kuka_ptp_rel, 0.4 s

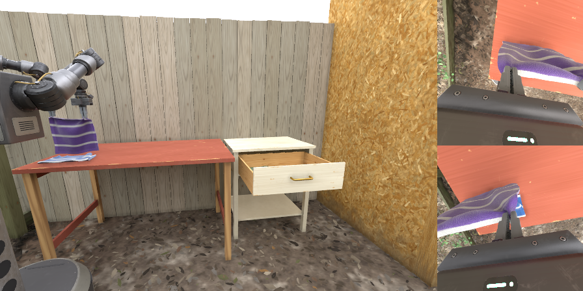R joints 127 12 -120 89 -70 36 -15, 553 -142 1077, 0 -1 -100, -2 -100 1, 5. L joints 127 0 -119 79 -69 41 -14, 557 53 1092, 1 0 -100, -2 -100 0, 3. Torso joints 698. Base. Camera -830 -851 1128, 97 -15 -21, -15 -99 -2

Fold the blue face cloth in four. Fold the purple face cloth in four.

R: PTP_REL {A1 0.57, A2 0.97, A3 1.22, A4 2.71, A5 -0.24, A6 -0.59, A7 1.86}
R: GRIP(7.1)
L: PTP_REL {A1 0.86, A2 1.04, A3 1.31, A4 2.65, A5 -0.06, A6 -0.36, A7 1.76}
L: GRIP(0.1)
SET_torso({t1 -1.1})
